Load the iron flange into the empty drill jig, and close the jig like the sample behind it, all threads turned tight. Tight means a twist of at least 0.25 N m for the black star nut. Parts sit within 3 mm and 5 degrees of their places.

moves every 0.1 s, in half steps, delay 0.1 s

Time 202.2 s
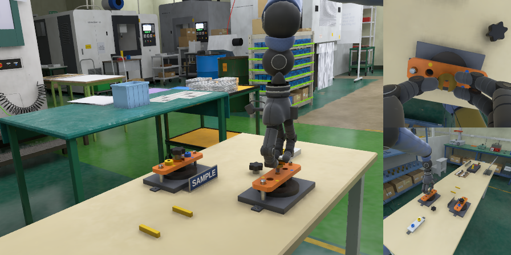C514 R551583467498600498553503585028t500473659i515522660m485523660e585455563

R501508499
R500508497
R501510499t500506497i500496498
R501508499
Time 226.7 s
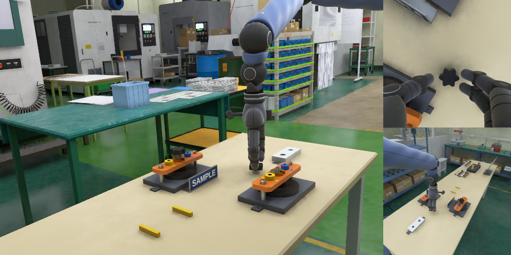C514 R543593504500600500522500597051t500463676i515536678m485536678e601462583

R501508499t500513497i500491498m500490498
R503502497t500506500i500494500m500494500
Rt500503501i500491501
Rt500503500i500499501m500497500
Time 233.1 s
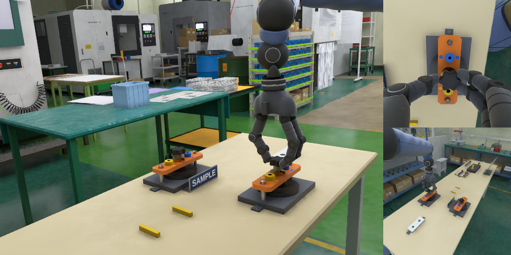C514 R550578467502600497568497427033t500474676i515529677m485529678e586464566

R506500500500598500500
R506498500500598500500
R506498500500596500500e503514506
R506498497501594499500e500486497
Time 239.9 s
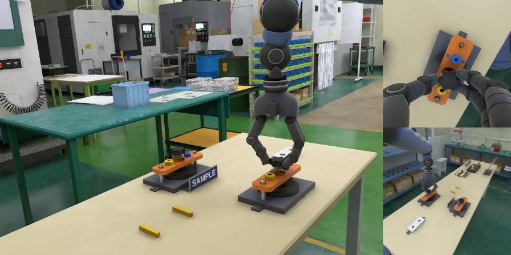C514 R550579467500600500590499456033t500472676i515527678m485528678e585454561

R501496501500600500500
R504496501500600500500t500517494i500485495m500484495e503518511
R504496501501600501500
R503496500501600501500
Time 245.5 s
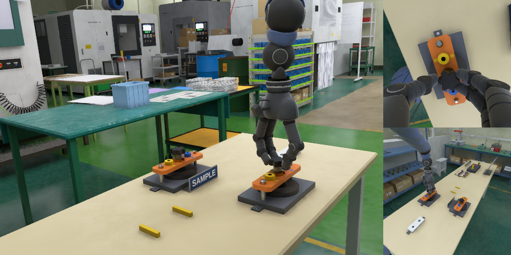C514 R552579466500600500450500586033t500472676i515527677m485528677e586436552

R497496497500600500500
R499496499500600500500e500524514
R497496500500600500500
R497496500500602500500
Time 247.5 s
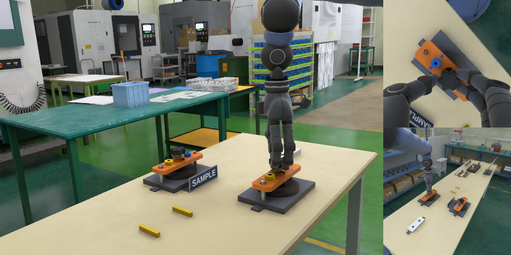C514 R551579467500600499502499400033t500473676i515527678m485529678e585457563

R504496499501600501500
R504496499501600501500t500514495m500487496e500516506
R503496497501582499500t500508497i500493498m500493498e499508501
R501496499501546499500t500501500i500499500m500499500e499494496
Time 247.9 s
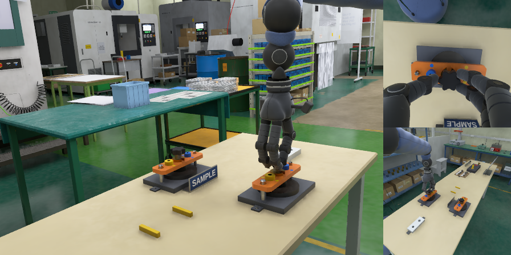C514 R552579467500600500428500430033t500473676i515527678m485529678e585460564

R501496499500516500500t500499500i500501500m500501500e503486500
Rt500498500i500503500m500503500
Rt500497500i500504500m500504500
R501498499t500494500i500507500m500506500
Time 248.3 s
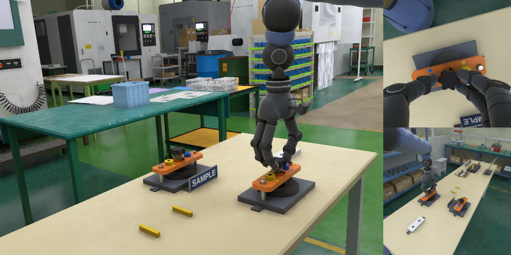C514 R552579467500600500415500447036t500470677i515528678m485530678e585458563

Rt500494500i500507500m500504500
Ri500506500
Ri500502500
R501496499500482500500i500499500
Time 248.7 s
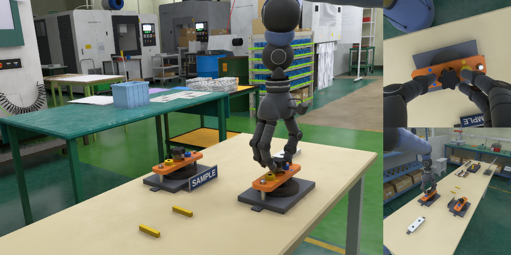C514 R552579467500600500416500446049t500464676i515536678m485535678e585458563

R500498497500444500500
R499498499500414500500e500488494
R499498499501404501500
R499496499501402501500
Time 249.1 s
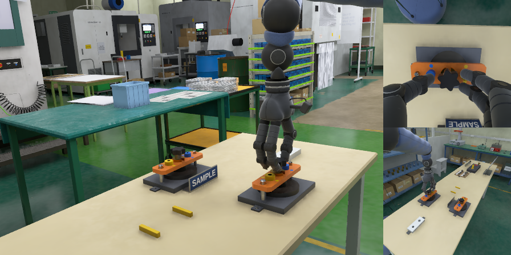C514 R552579467500600500439500421050t500463676i515536678m485535678e585457563

R501496499500400500500e503486497
R500496500500400500500
R499498499500400500500e501484496
R500496497500400500500
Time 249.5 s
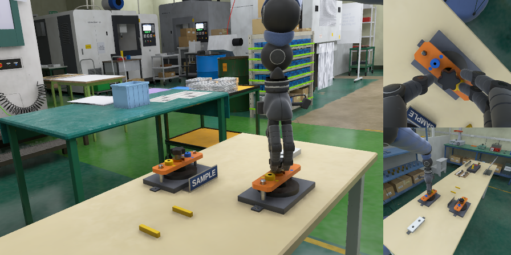C514 R551579467500600500507500400050t500463676i515535678m485535678e585453561

R501496496500400500500e500484492
R501498496500402500500
R499498496500400500500e500482492
R500498497500400500500
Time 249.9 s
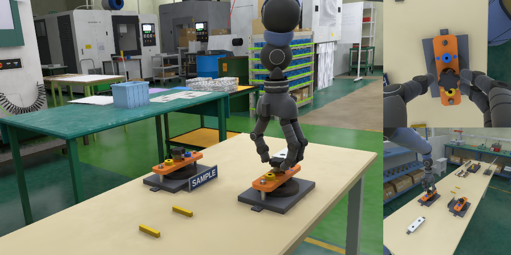C514 R551579467500600500571500430050t500463676i515535678m485535678e585449559

R501496496499400501500
R501498496499400501500e503484494
R501498496500400500500
R501496496500400500500
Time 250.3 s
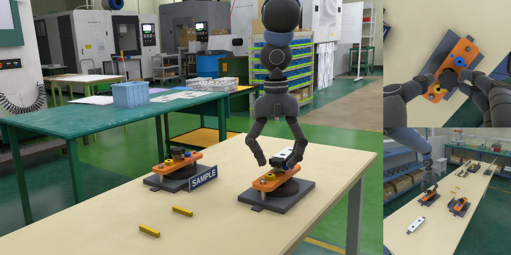C514 R551579467500600500600500495050t500463676i515535678m485535678e585445557

R504496496500400500500e501482490
R504496496500400500500
R504496496500400500500
R503498497499402501500e503484491
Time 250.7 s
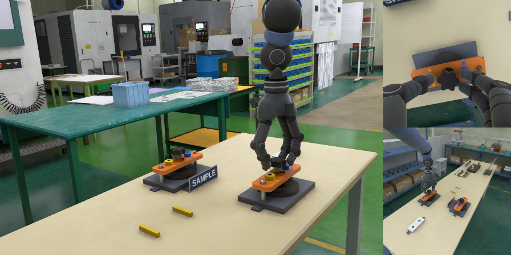C514 R551579466500600500578500563050t500463676i515535678m485535678e585441554

R503498497499400501500
R504496499500400500500
R504496496500400500500e501480487
R504498499500400500500
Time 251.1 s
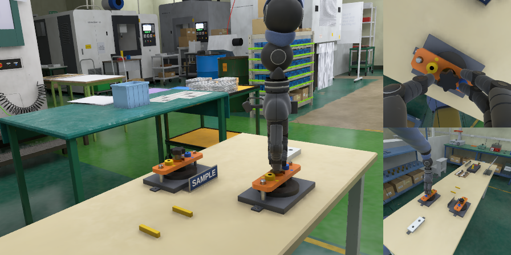C514 R551579466500600500517500599050t500463676i515535678m485535678e586436552

R504498499500400500500
R504496499500400500500e503482489
R504496499499400501500
R504498499499400501500e504478487
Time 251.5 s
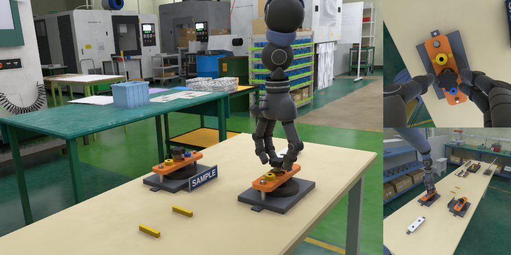C514 R551579466500600500447500585050t500463676i515535678m485535678e586432549

R503498500500424500500t500505500i500495500m500495500
R501496499500462500500e499508504
R503498497500492500500t500505500i500495500m500495500e497528520
R504498499500506500500t500505500i500495500m500495500e496532521
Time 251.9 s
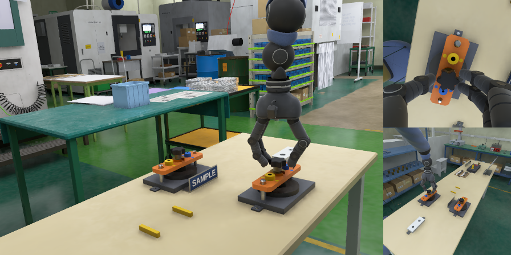C514 R552579466500600500412500547045t500466676i515533678m485533678e587429547

R503498497500528500500t500504500i500495500m500495500e496530518
R501498496500564500500t500503499i500498499m500497499
R500498494500590500500t500512496i500492497m500491497
R499498496501600499500t500520493i500486496m500484495e494526511
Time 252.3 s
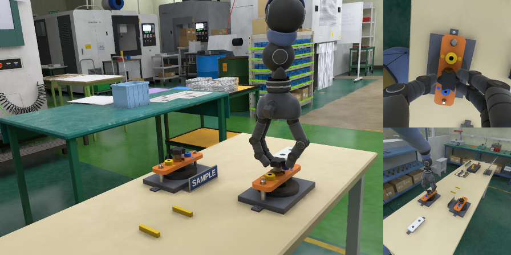C514 R552579466500600500423500564036t500470677i515528678m485529678e586434551

R499496496501600499500t500524491i500482495m500481494
R497496497501600501500i500484495
R497496497501602501500i500483495m500481494e497524514
R499496499500600500500t500522492i500484495m500482494
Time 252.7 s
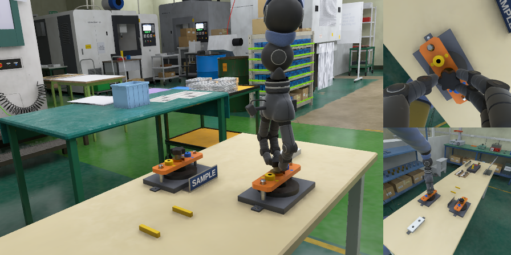C514 R551579466501600500476500597033t500472676i515527677m485528678e585439553

R499496499500600500500t500521493i500485496m500483495e499522513
R497496500500600500500t500520493i500486496
R497496500500600500500t500519493m500484495
R497496500500600500500t500518494i500487496e500520511
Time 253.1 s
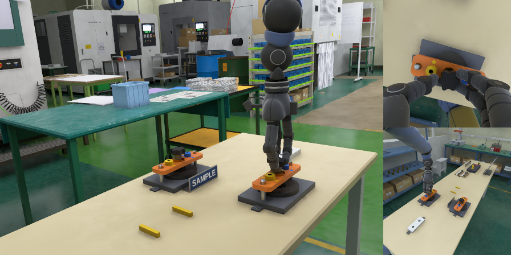C514 R551579466500600500555500584033t500472676i515527677m485528678e585443556

R499496501501600501500t500517494m500485495
R499496501503600500500
R499496501500600500500e502524516
R500496503500600500500
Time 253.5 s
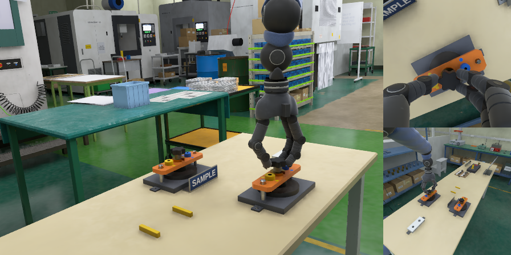C514 R550579466500600500597500526033t500472676i515527677m485528678e585448558

R500496503500600500500
R500496503500598500500e503504506
R501496501500596500500
R501496501501594501500e501506504
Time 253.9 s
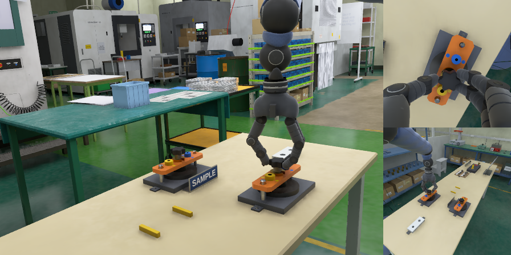C514 R550579467500600500590500456033t500473676i515528677m485529678e585451560

R503496503500596500500
R504496501500600500500e502518510
R503496500501600499500
R503496500501600499500e500518508
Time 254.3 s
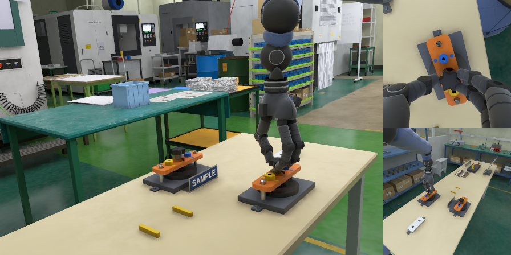C514 R551580467500600499540500408033t500473676i515528678m485529678e585453562

R504496499501600501500
R504496499501600501500e502518510
R504496499500600500500
R504496499500600500500e502518507
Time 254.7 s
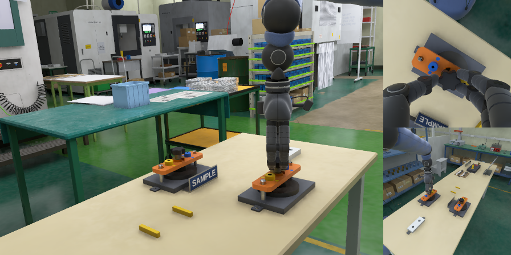C514 R552580467500600500470500405033t500473676i515528677m485529678e585457563

R503496497500598500500t500515495i500487496m500485496
R503496497501572499500t500507498i500494498m500493498e499502499
R501496499501534499500t500499500i500501500m500501500e500486497
R500496500501510501500t500498500i500502500m500502500
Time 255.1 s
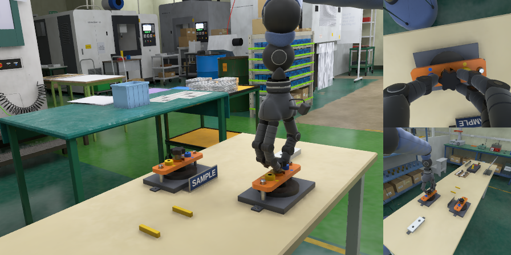C514 R552580467500600499418500443033t500472676i515528677m485529678e585459564

Rt500498500i500503500m500503500
Rt500497500i500504500m500504500
R501498499t500494500i500506500m500505500
Rt500494500i500507500
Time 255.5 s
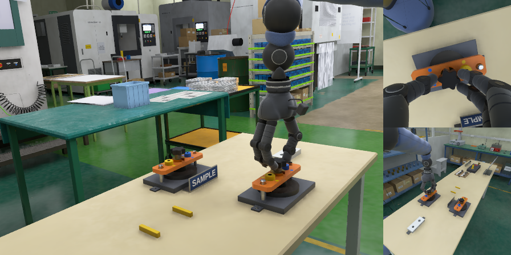C514 R552579467500600500415500447040t500469676i515531678m485532678e585457563

hold
R503498497500498500500i500501500
R503498497500470500500
R501498499500434500500e501492499
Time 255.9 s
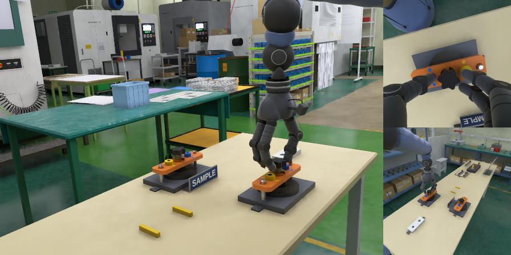C514 R552579467500600500415500447050t500464676i515537678m485535678e585457563

R499496499500410500500
R499496499500402500500e501482493
R499496499500400500500
R499498499500400500500
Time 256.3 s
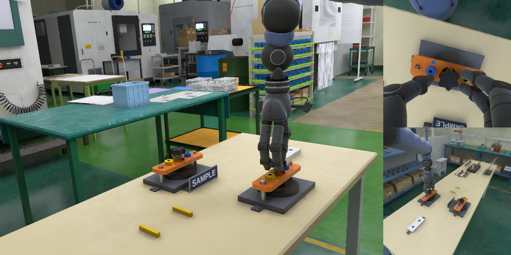C514 R551580467500600500458500409050t500463676i515536678m485535678e585454562

R500498497500402500500e500486494
R500496497500400500500
R500496497499400501500e503482494
R500498497499402501500
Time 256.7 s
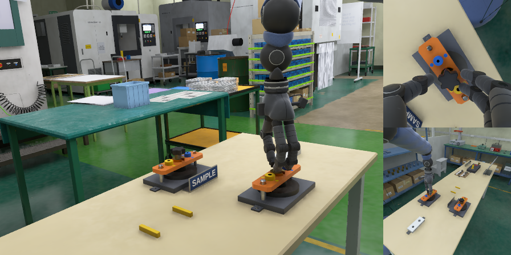C514 R551579467500600500530500404050t500463676i515536678m485535678e585451560

R500498497501400501500
R500496497501402501500e498482487
R501496496500402500500
R501496496500400500500e501482493
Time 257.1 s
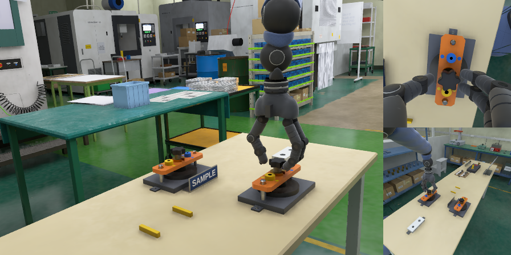C514 R550580467500600500585500447050t500463676i515536678m485535678e585447558

R501498496500400500500
R501498496500400500500e500482489
R503498494500402500500
R503496494499402501500e503480491
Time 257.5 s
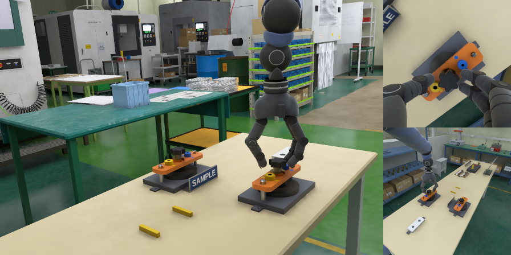C514 R550580467500600500598500517050t500463676i515536678m485535678e585442555

R503496497499402501500
R503496497500400500500
R506498497500400500500e501482487
R504498496500400500500
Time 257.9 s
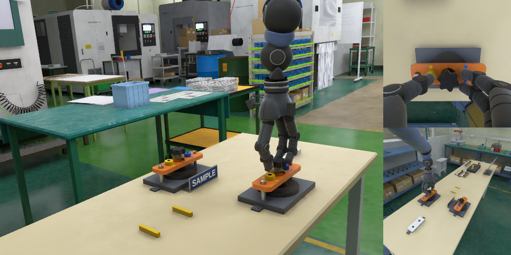C514 R551579466500600500570500572050t500463676i515536678m485535678e585438553

R503496497500402500500
R503498497500400500500e501484490
R504496499499400501500
R504496499500400500500e503478486
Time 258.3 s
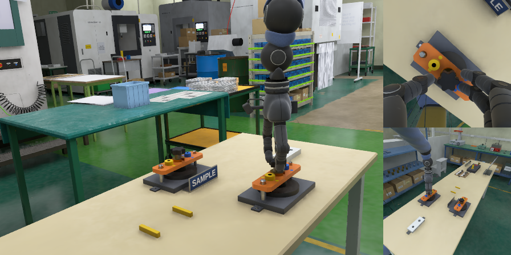C514 R551580466500600500495500600050t500463676i515536678m485535678e586433550

R504496499500402500500
R503498500500402500500e503480486
R504498499500402500500t500502500i500498500m500498500
R504498499500434500500t500510500i500490500m500489500
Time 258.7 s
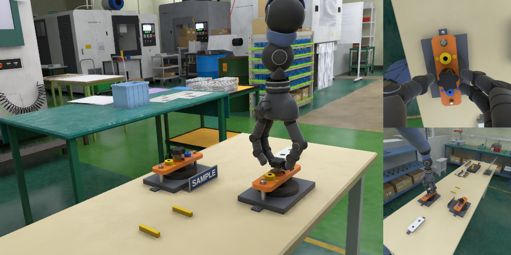C514 R551579466500600500431500572050t500463676i515536678m485535678e587428546

Rt500511500i500489500e499512513
R504496499500496500500t500504499i500497499m500497499
Rt500512496i500492498m500491497
Rt500523491i500484495m500483494
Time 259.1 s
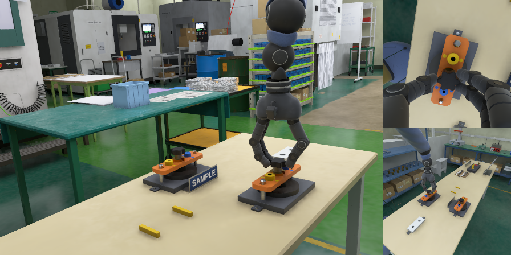C514 R552579466500600500413500549036t500470677i515528678m485528678e587428546

Rt500522492m500484495
Rt500519494i500486496m500485496
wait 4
R501496496500542500500e495550537
R500496497500582500500
